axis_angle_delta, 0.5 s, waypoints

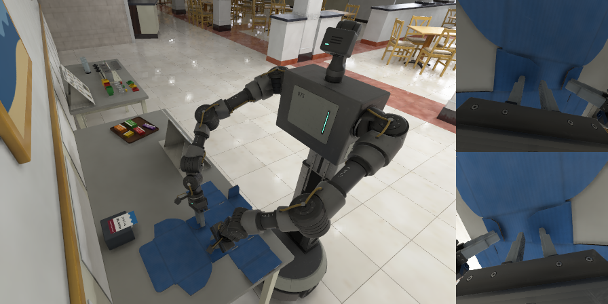R 587 -103 811, 9 43 -90, 4 -90 -43, 30. L 581 20 810, 12 -42 -90, 3 -90 43, 30. Base. Camera 866 530 1764, -44 -66 -62, -84 54 3

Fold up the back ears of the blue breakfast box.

right position: -1.9 -1.6 8.0; rotation: -1.00 -0.07 -0.01 11.8; gripper: 3.0
left position: 0.0 0.3 2.1; rotation: 0.98 0.11 0.17 2.8; gripper: 3.0
